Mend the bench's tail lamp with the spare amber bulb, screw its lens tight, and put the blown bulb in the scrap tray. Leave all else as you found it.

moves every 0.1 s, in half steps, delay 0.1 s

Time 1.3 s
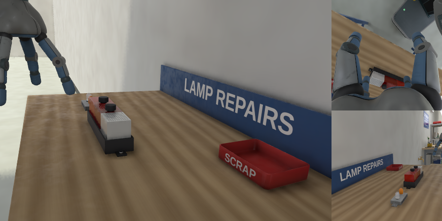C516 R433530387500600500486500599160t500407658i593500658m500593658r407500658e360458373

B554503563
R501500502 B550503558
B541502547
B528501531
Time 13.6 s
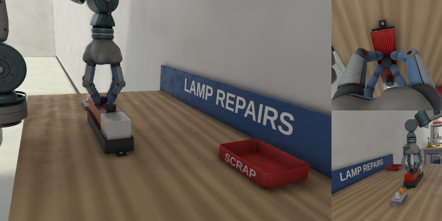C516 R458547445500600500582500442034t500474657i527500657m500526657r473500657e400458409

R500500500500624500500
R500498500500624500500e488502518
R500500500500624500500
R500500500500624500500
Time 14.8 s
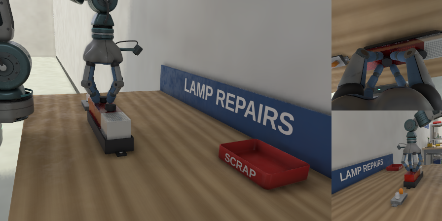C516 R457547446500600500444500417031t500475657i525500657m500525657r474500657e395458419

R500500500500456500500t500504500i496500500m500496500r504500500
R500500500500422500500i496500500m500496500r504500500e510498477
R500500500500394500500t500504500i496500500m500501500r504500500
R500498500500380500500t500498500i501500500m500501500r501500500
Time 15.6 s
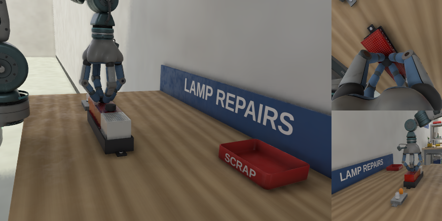C516 R457547446500600500566500425021t500480657i520500657m500521657r480500657e398458411

R500498500500376500500m500472483
R502498499500376500500r527500484
R502496499500376500500
R502496499500376500500
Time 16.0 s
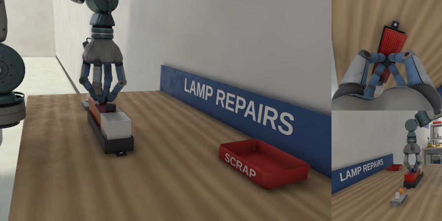C516 R457547445500600500600500505021t500481656i520500657m500520657r480500656e400458408

R502496499500376500500
R501496502500374500500
R501496502500374500500
R501496502500376500500
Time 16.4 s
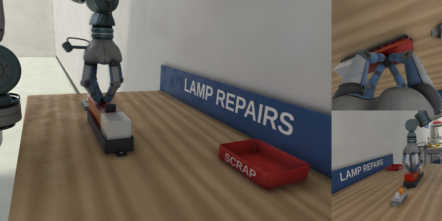C516 R457547445500600500559500581021t500481656i520500657m500520657r480500656e402458405

R501494502500376500500
R500494500500376500500
R500494500500376500500
R500494500500376500500
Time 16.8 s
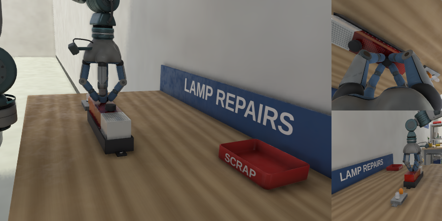C516 R458546445500600500485500599021t500481656i520500657m500520657r480500656e404458403

R500494500500374500500
R500494500499374498500
R500494500501376497500
R500494500502376499500
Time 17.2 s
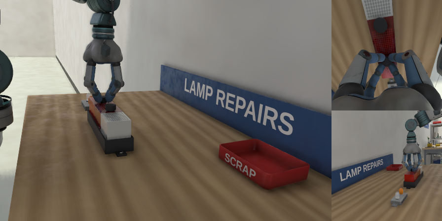C516 R458546445500600500408500539021t500481656i520500657m500520657r480500656e405458402

R500494500500384500500
R500494500500424500500
hold
hold
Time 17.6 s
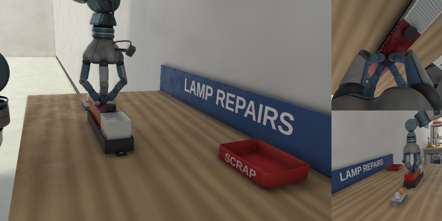C516 R458546445499600500403499474021t500481656i520500657m500520657r480500656e405458402

hold
R500498500t500509496i485500493m500485493r514500493
R500500500499506498500t500501500i499500500m500501500r500500499
R500500500500518500500t500498500i502500500m500502500r498500500
R500502500500536500500t500496500i504500500m500504500r496500500
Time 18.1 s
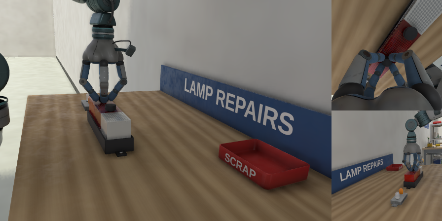C516 R458546445500600500403500477023t500480657i521500657m500522657r479500657e405458402

R500502500500572500500
R498500501500606500500e501500497
R500500500500622500500t500498500i502500500m500502500
R499500498500624500500i502500500r499500500
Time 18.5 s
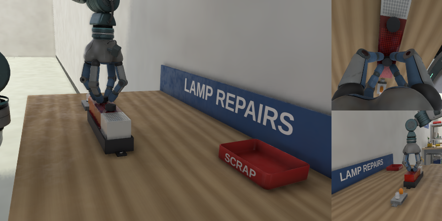C516 R458546446500600500406500534030t500476656i524500657m500525657r476500657e405458402

R500500500500624500500t500498501r498500501
R500500500501624502500t500498501i502500500m500501500
R499500498501624502500
R500500500500624500500r499500500
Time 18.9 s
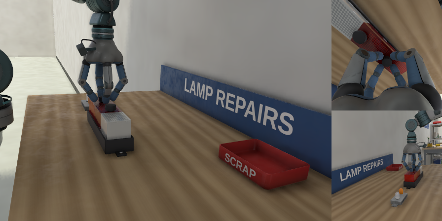C516 R458546445500600500468500595033t500474657i526500657m500526657r474500657e405458402

R498500501500624500500t500499500
R500500500500624500500
R500500500501624502500
R501500502501624502500
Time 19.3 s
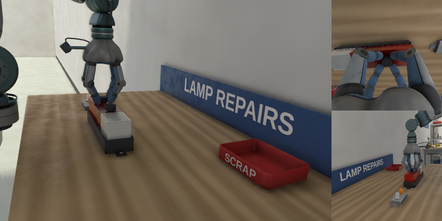C516 R458547445500600500553500585035t500473657i527500657m500527657r474500657e403458404

R500500500500624500500
R500500500498624501500
R500500500500626500500e495502509
R500500500500626500500
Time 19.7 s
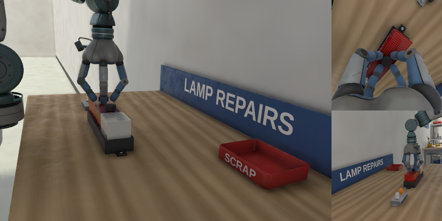C516 R458546446500600500599500511035t500473657i527500657m500527657r473500657e401458407

R499500498500624500500
R500500500500624500500
R500500500500624500500
R500500500500624500500
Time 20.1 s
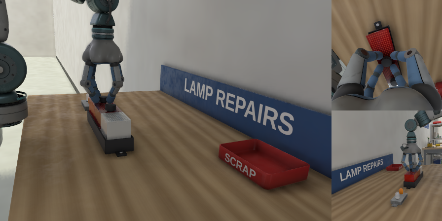C516 R458547445500600500571500429035t500473657i527500657m500527657r473500657e400458410

R500498500500624500500
R500498500500624500500
R500500500500624500500e489500520
R500500500500616500500
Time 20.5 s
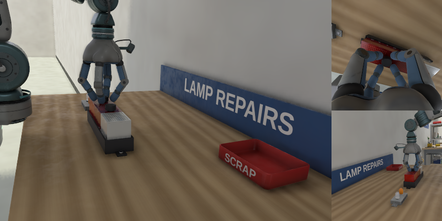C516 R458546445500600500489500401035t500473657i527500657m500527657r473500657e397458415

R500500500500574500500
R500500500500530500500
R500500500
hold
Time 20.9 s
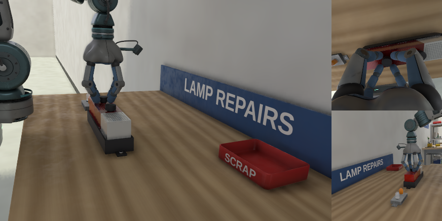C516 R458547445500600500446500416035t500473657i527500657m500527657r473500657e395458417

hold
R500500500500494500500t500505500i496500500m500495500r505500500
R500500500500488500500
R500500500500474500500t500505500i496500500m500495500
R500500500500456500500t500505500i496500500m500495500r505500500
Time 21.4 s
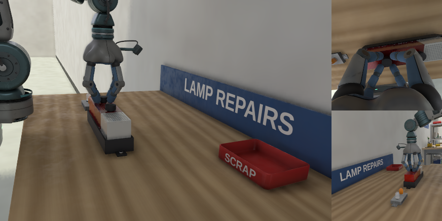C516 R458547446500600500450500413028t500476657i525500657m500524657r476500657e395458417

R500500500500424500500t500505500i496500500m500499500r505500500
R500498500500396500500t500499500i496500500r500500499
R499498498500380500500t500504498i494500497m500492496r507500497
R501500497500378500500t500512494i483500491m500480490r518500491e514500471
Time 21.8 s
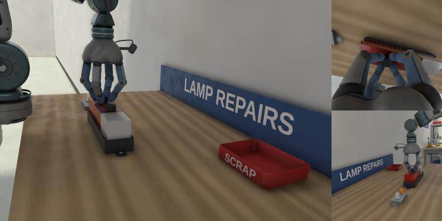C516 R457546446500600500499500400025t500479658i522500658m500523658r479500658e397458415

R500500500500378500500t500519489i474500484m500471483r528500484
R500498500500378500500t500520489i472500483m500470482r529500482
R500498500500376500500i473500484m500471483r528500483
R500496500502376499500t500518490
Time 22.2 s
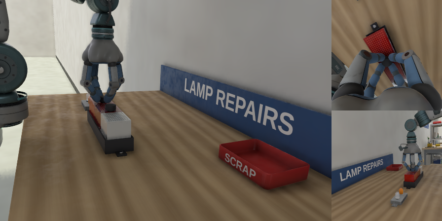C516 R457547445500600500576500435021t500480657i520500657m500520657r480500657e399458410

R500496500500376500500
R500496500500378500500
R500496500500378500500
R500496500501378502500
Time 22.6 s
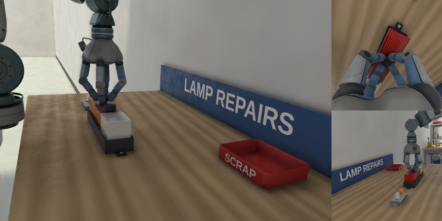C516 R457546445500600500598500518021t500480657i520500657m500520657r480500657e401458406

R500494500500376500500
R500494500500376500500
R500494500500378500500
R500494500500378500500
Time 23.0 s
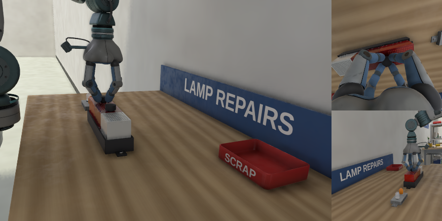C516 R458546445500600500548500588021t500480657i520500657m500520657r480500657e403458404

R500494500500378500500
R500494500500376500500
R500494500500376500500
R500494500500378500500
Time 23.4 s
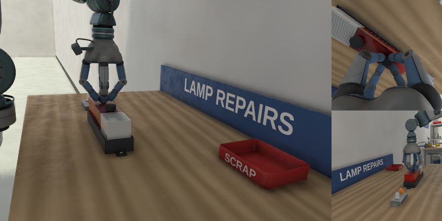C516 R458546445500600500473500596021t500480657i520500657m500520657r480500657e404458403

R500494500500378500500
R500494500500376500500
R500494500502376499500
R500494500501386497500
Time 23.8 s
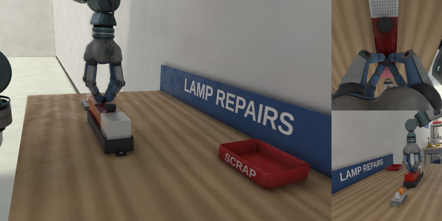C516 R458546445499600500405499530021t500480657i520500657m500520657r480500657e405458402

R500494500501426497500
hold
R500494500500496500500
hold
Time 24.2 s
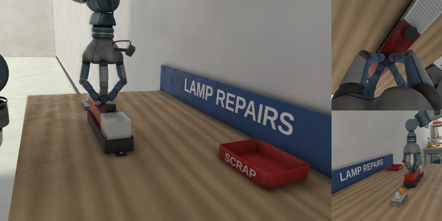C516 R458546445500600500403500475021t500480657i520500657m500520657r480500657e405458401

hold
R500496500500502500500t500509496i486500493m500485493r515500493
R500500500500506500500t500499500i499500500m500499500r499500500
R500500500500518500500t500498500i502500500m500502500r498500500
R500500500500536500500t500496500i504500500m500504500r496500500
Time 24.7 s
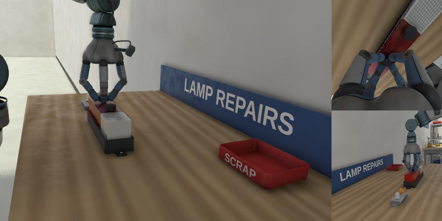C516 R458546445500600500403500477022t500480657i521500657m500521657r480500657e405458401

R500500500500572500500t500496499i504500499m500504499r497500499
R500500500500604500500t500497500
R499500498498620501500t500498500i502500500r498500500e500500500
R498502501498624501500t500499501r498500501
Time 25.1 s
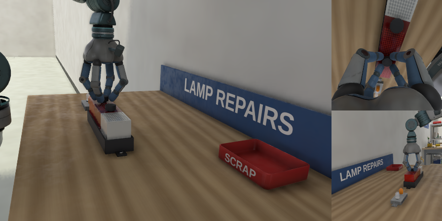C516 R458546445500600501403500525031t500475656i525500657m500525657r476500657e405458402

R499502498500624500500t500499501i501500501m500501501r498500501
R500500500500624500500t500499501i501500501
R500500500500626500500t500499500
R500498500500626500500r499500500
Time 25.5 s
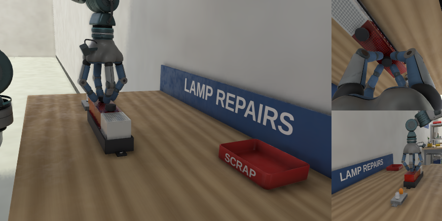C516 R458546445500600500458500591033t500474658i526500657m500526658r474500657e404458402

R500500500501624502500
R500500500501624502500
R500500500500624500500
R498500501500624500500
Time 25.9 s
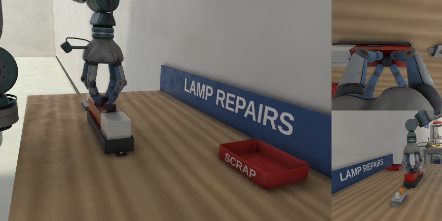C516 R458546445500600500546500589034t500473657i527500658m500527658r473500658e403458404

R500500500500624500500e496498506
R500500500500624500500
R502500499500624500500
R500500500500624500500
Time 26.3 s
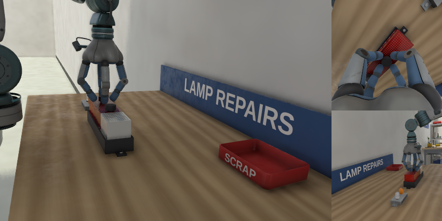C516 R458546445500600500598500520034t500473657i527500658m500527658r473500658e402458406

R500500500500624500500
R500498500500624500500
R500498500500624500500
R500500500500624500500e491502515
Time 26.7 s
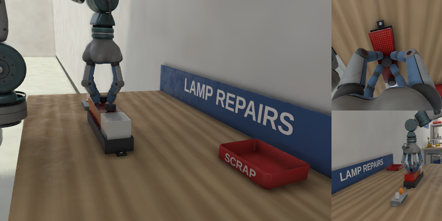C516 R458546445500600500577500436034t500473657i527500658m500527658r473500658e399458410

R500500500500624500500
R499500498500626500500
R498500501500624500500
R498500501500616500500
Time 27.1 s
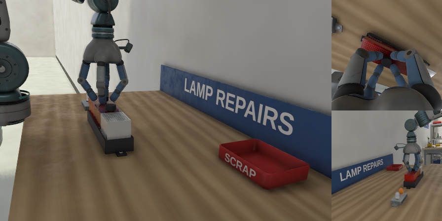C516 R458546445500600500498500400034t500473657i527500658m500527658r473500658e397458414

R500500500500574500500
R500500500500530500500
hold
hold
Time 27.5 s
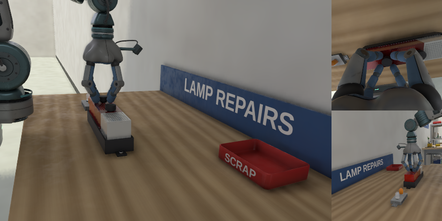C516 R457546445500600500445500416034t500473657i527500658m500527658r473500658e395458417

hold
R500500500500494500500t500505500i495500500m500494500r505500500
R502500499500488500500
R502500499500476500500i495500500m500494500r505500500
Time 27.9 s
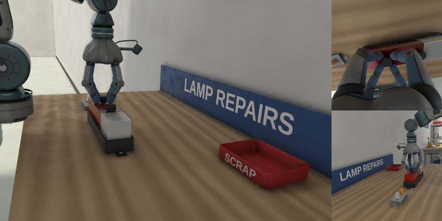C516 R457546445500600500448500415030t500475657i525500658m500524658r475500658e395458417

R500500500500456500500t500505500i495500500m500494500r505500500
R500498500500424500500t500501500i495500500m500499499r505500500e511498478
R500498500500394500500t500503499i495500498m500493497r505500498
R500500500500380500500t500510494i483500491m500482490r516500491
